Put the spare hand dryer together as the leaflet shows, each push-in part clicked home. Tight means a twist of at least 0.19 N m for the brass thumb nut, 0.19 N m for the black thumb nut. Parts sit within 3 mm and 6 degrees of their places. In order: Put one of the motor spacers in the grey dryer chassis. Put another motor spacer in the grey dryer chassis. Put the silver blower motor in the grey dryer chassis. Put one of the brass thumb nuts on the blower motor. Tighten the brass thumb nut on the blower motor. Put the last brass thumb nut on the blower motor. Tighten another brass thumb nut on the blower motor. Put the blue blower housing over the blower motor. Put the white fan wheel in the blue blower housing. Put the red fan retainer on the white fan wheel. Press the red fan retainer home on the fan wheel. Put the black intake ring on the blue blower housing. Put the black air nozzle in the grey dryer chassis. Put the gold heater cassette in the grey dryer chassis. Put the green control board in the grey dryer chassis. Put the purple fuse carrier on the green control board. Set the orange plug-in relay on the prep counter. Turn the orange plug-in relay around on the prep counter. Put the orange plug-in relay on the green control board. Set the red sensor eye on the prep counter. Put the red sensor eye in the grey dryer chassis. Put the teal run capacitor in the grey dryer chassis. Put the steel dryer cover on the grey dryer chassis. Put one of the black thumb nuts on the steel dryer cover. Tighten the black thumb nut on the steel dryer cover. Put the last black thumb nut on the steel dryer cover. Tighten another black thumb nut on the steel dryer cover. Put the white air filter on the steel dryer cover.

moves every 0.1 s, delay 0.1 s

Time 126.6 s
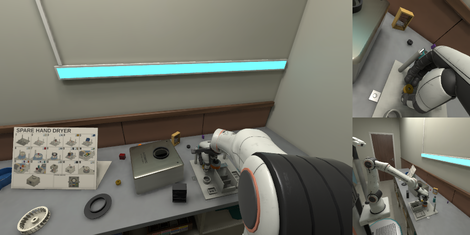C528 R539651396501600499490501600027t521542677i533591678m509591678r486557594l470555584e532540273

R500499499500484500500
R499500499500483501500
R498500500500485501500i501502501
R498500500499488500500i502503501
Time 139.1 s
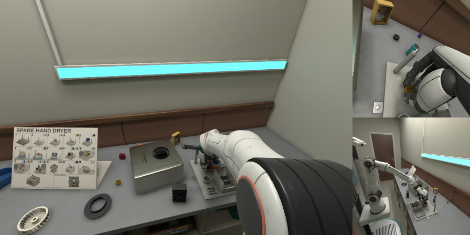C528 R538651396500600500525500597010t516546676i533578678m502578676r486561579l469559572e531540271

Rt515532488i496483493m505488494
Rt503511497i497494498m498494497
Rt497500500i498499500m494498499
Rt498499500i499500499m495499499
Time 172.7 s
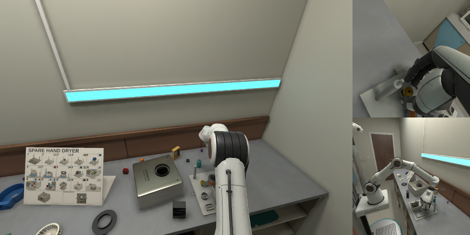C528 R572683401500600500567500425035t519536677i533592678m509592678r486557594l470555584e537570331

R508499499t503510498
R508499498t502511498
R508499497t501511498
R507499495t500512498
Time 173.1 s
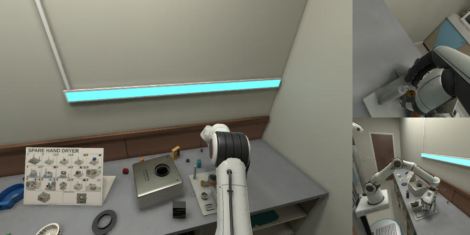C528 R574683401500600500566500425034t523537677i533592678m509592678r486557594l470555584e538571331

R506499494t498511498
R505499493
R504499493t495505498
R503499493t495501499
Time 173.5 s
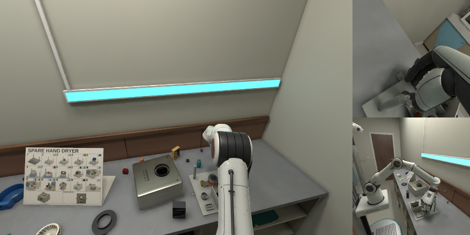C528 R577683400500600500566500425024t525547676i533592678m509592678r486557594l470555584e539570331

R502499492t495498500
R501500492t495496501
R500500492t495495501
R498500491t495494501
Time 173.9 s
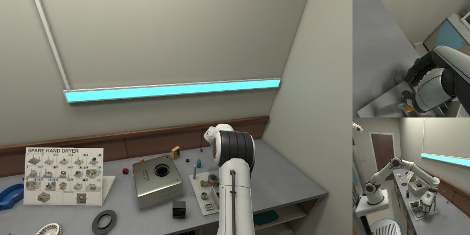C528 R579683398500600500566500425023t523548675i533592678m509592678r486557594l470555584e540569329

R497500491t494494501
R496500492t494493501
R495500493t494492501
R493500493t494491501
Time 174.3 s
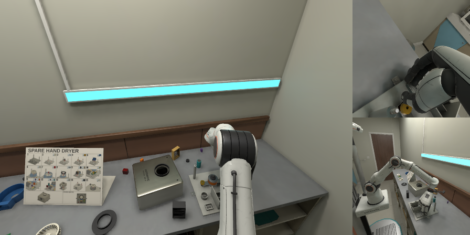C528 R578683395500600500566500425025t522546676i533592678m509592678r486557594l470555584e539567327

R492500494
R492500495t494489502
R492500497t495488502
R491500498t497487502
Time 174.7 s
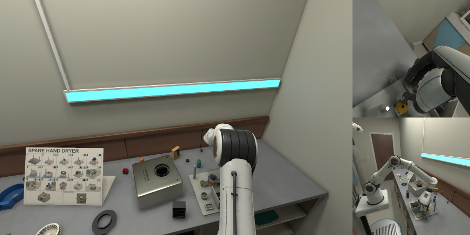C528 R577683393500600500566500425024t519546675i533592678m509592678r486557594l470555584e539566327

R492499499t499487502
R492495499t502487502
R493490500t504489502
R496486505t505492502
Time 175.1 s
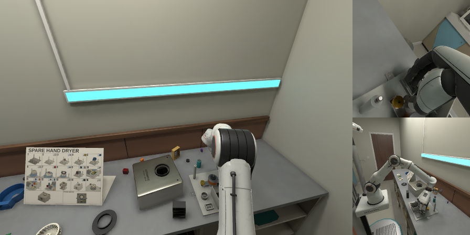C528 R573682392500600500566500425035t516536677i533592678m509592678r486557594l470555584e537564325

R498485511t505498501
R496491514t504502500
R493498513t502507499
R494500508t500508499
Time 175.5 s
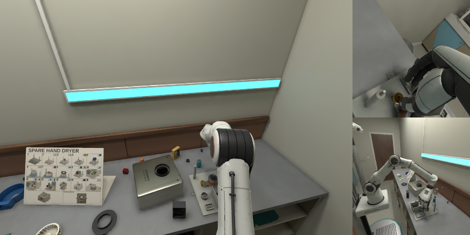C528 R572677396500600500566500425039t521532678i533592678m509592678r486557594l470555584e537565327

Rt500506499
R500499499
hold
R500500500t500501500
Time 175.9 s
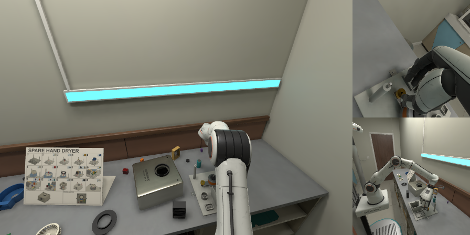C528 R570678398500600500566500425031t522540677i533592678m509592678r486557594l470555584e536567328

R499504501
R498510503
R500512502
R503511499
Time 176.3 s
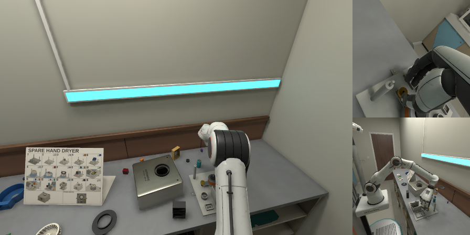C528 R570681400500600500566500425031t521540677i533592678m509592678r486557594l470555584e536569330

R505508499
R506503501t501504499
R507500501t501506499
R507499501
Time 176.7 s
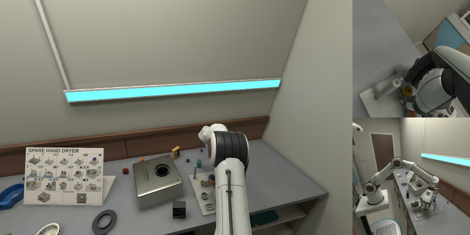C528 R571683400500600500567500425034t520536677i533592678m509592678r486557594l470555584e537570331

R508499500t502508498
R509499499t503509498
R508499498t503511498
R507499496t502512498
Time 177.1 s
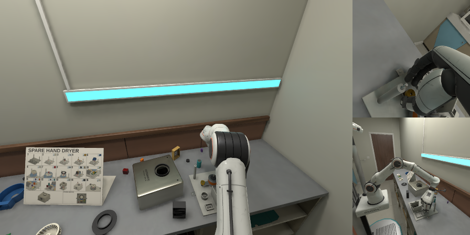C528 R574683401500600500566500425035t522536677i533592678m509592678r486557594l470555584e538571331

R507499495t500512498
R506499494
R505499493t496509498
R504499493t495506498
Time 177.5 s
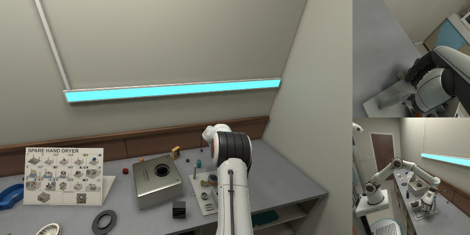C528 R577683400500600500566500425025t526545676i533592678m509592678r486557594l470555584e539570331

R503499493t494502499
R502499492t494500499
R501499492t494498500
R500499492t495496501
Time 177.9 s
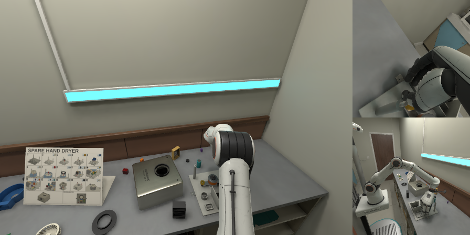C528 R578683398500600500566500425022t523548675i533592678m509592678r486557594l470555584e540569330

R498500491t495494501
R497500491t495494501
R496500492t495493501
R495500493t495492502
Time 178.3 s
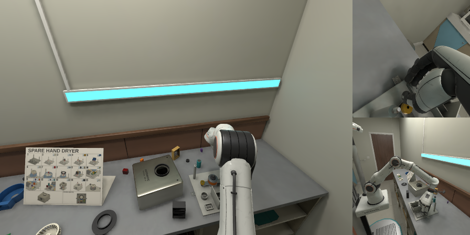C528 R579683396500600500566500425024t522547675i533592678m509592678r486557594l470555584e540567328

R494500494t495491502
R493500494t495490502
R491500495t495489502
R491500497t495488502
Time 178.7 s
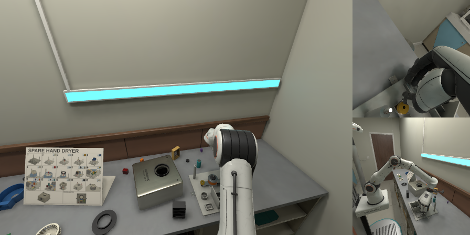C528 R577683393500600500566500425025t521546676i533592678m509592678r486557594l470555584e539566327

R491500498t497487502
R492499499t499486502
R492495499t501487502
R493490500t503489502
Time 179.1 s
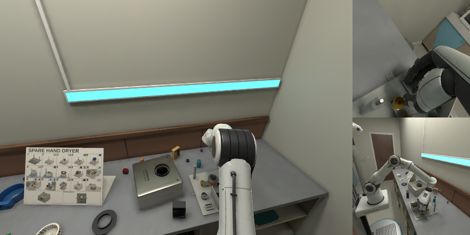C528 R574683392500600500566500425030t516540676i533592678m509592678r486557594l470555584e538565326

R496486505t504493501
R498485511t504498500
R496491514t504501500
R493498513t502507499
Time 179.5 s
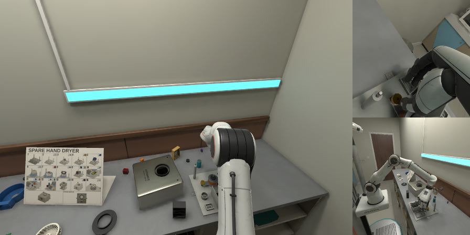C528 R572678396500600500566500425039t520532678i533592678m509592678r486557594l470555584e537565327

R494501508t501508499
hold
hold
Rt500502500
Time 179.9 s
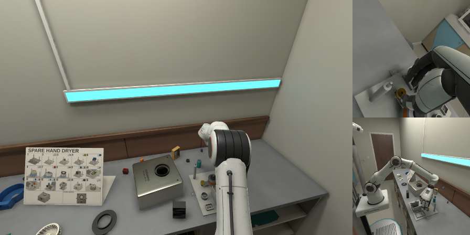C528 R570678398500600500566500425031t522540677i533592678m509592678r486557594l470555584e536567328

hold
R499504501
R498510503
R500512502
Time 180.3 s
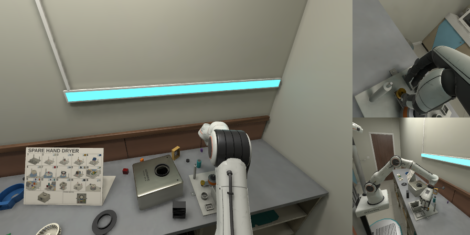C528 R570679399500600500566500425030t522541677i533592678m509592678r486557594l470555584e536568330

R503511500
R506508499
R507503501
R507500501t502505499
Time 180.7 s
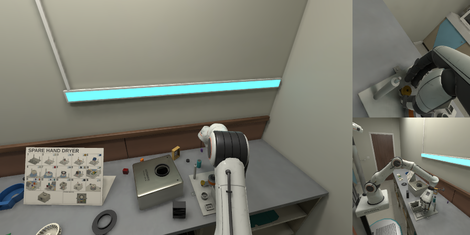C528 R571683400500600500567500425034t520537677i533592678m509592678r486557594l470555584e537570331

R507499501t502507498
R508499500
R508499499t503509498
R508499498t503511498
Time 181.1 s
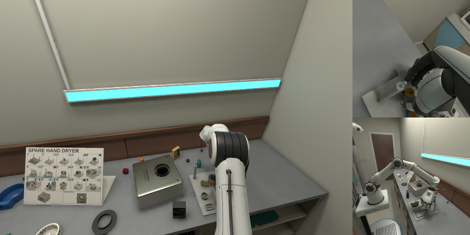C528 R573683401500600500567500425035t520535677i533592678m509592678r486557594l470555584e538571331

R508499497t501512498
R507499495t500512498
R506499494
R505499493t497508498
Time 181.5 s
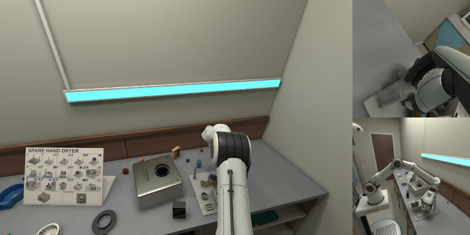C528 R576683401500600500566500425029t525542676i533592678m509592678r486557594l470555584e539571331

R504499493t495507498
R504499491t495508498
R504499490t494510498
R503500489
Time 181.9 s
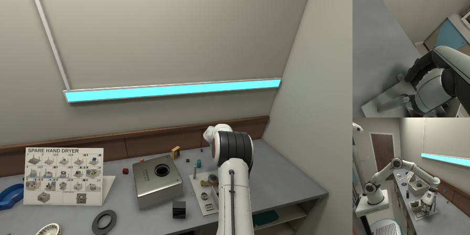C528 R578683399500600501566501425034t525536678i533592678m509592678r486557594l470555584e540569330

R501500489t493515496
R500500488t492518496
R499500487t490521495
R498500486t489523494
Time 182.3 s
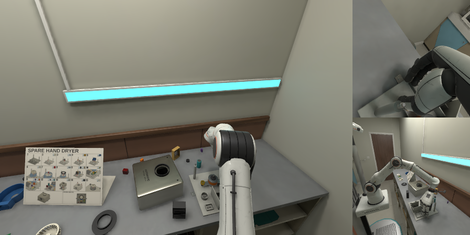C528 R578683397500600501566501425039t527532678i533592678m509592678r486557594l470555584e540568328

R495500490t491509497
R495499495t502493502
R495499495t505488503
R495499496t505489503
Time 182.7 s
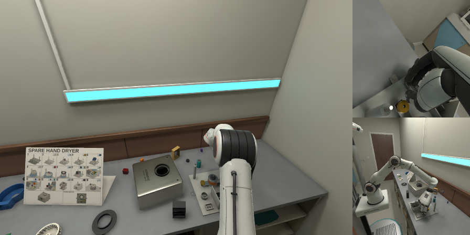C528 R577683394500600500566500425018t516552674i533592678m509592678r486557594l470555584e539566327

R495499497t502492502
R494499498t500491502
R493499498t500489502
R492495498t499488502
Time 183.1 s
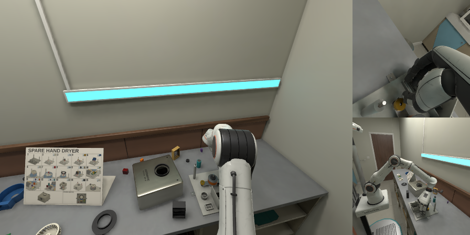C528 R575683392500600500566500425023t522547675i533592678m509592678r486557594l470555584e538565326

R492490499t499488502
R495486506t500489502
R498486513
R496492515
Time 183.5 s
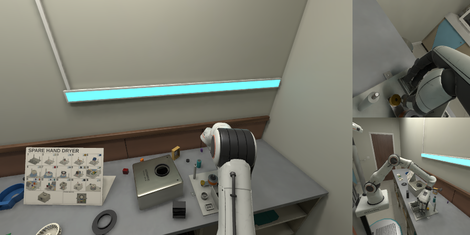C528 R572680393500600500566500425033t520537677i533592678m509592678r486557594l470555584e537564325

R493498514t502501500
R494500508t500505499
Rt500506499
hold
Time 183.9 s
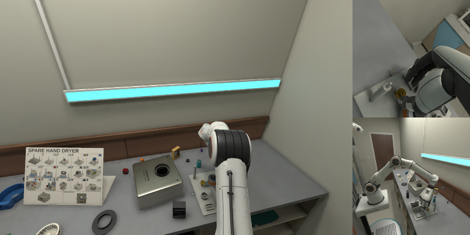C528 R570678398500600500566500425033t521537677i533592678m509592678r486557594l470555584e536567328

hold
R499505502t500501500
R498510503
R500512502
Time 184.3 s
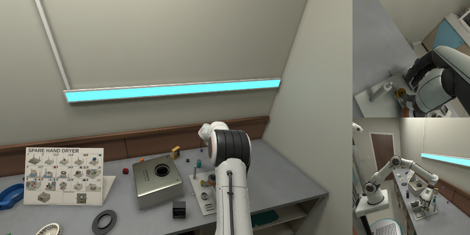C528 R570679399500600500566500425030t521540677i533592678m509592678r486557594l470555584e536568329

R504510499
R506507499t501502500
R506503501
R507500502t502506499
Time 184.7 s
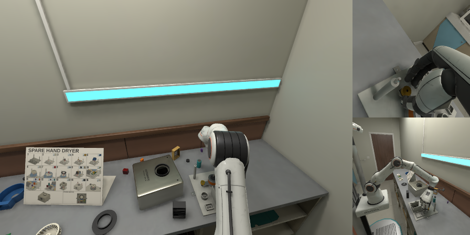C528 R571683400500600500567500425034t519536677i533592678m509592678r486557594l470555584e537570331

R508500501t503507499
R508499500t503508499
R508499499t504510498
R508499498t503511498
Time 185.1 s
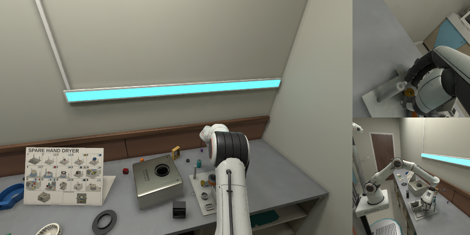C528 R573683401500600500567500425035t520535677i533592678m509592678r486557594l470555584e538571331

R508499497t502512498
R507499495t500511498
R506500494t498510498
R505499493t496507498
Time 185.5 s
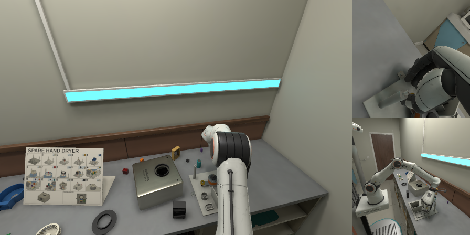C528 R576683401500600500566500425029t526542677i533592678m509592678r486557594l470555584e539571331

R505499493t495506498
R504499492t494508498
R503499490
R502499489t494512497
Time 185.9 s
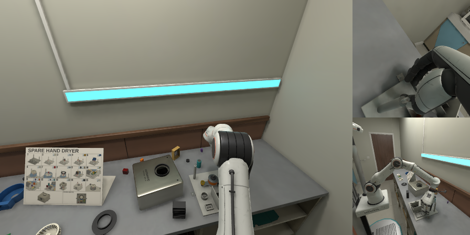C528 R578683400500600501566501425033t525537677i533592678m509592678r486557594l470555584e540570330

R502500488t493514496
R500500488t491517496
R499500487t490521495
R498500487t488524494
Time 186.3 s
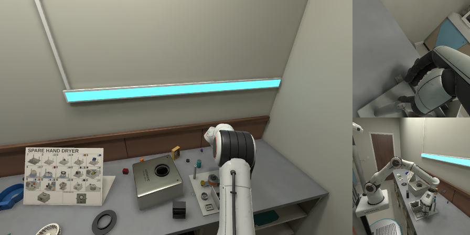C528 R578683397500600501566501425040t527531678i533592678m509592678r486557594l470555584e540568328

R496500486t486526493
R495500485t484529492
R494500485t482531491
R493500485t479534491
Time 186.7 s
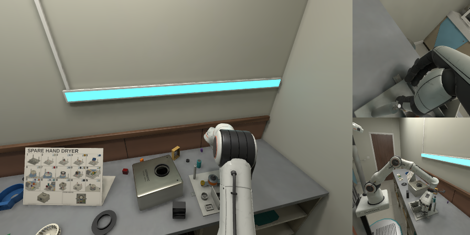C528 R577683396500600502565501424042t532529678i533592678m509592678r486557594l470555584e539567327

R491501485t478536490
R489501485t477538489
R489500484t476538488
R488495487t476519491
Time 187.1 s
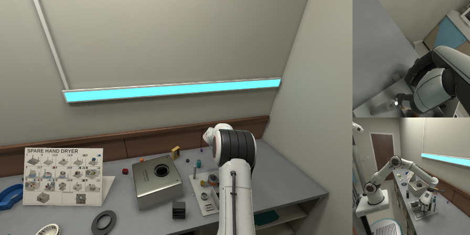C528 R576683394501600501564501423020t530550674i533592678m509592678r486557594l470555584e538566326

R493489498t503485505
R496488505t510475509
R498487512t511477508
R496492515
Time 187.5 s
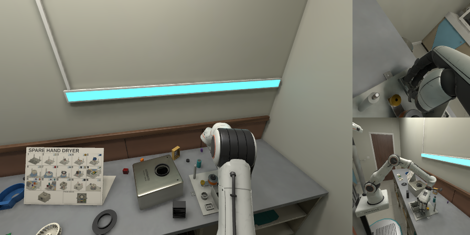C528 R572679394500600500566500425023t517548674i533592678m509593678r486557594l470555584e537565326

R493498513t502496501
R494500507
hold
R500499499
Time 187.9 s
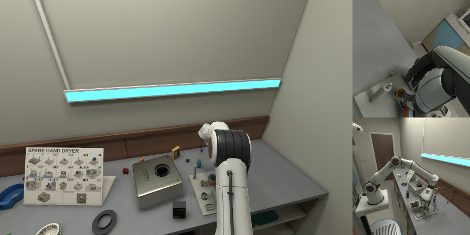C528 R570678398500600500566500425029t521541676i533592678m509593678r486557594l470555584e536567328

hold
R500500500
R498504501
R498509503
